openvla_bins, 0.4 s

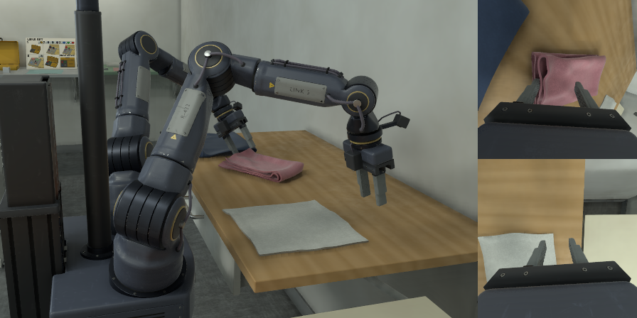R 288 77 1055, 22 91 36, 37 27 -89, 45. L 16 -33 1650, 47 88 -2, 63 -36 -69, 71. Base. Camera 1354, 3 -96 -28

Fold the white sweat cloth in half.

128 128 128 128 128 128 105 128 126 128 156 120 158 209 128 128 128
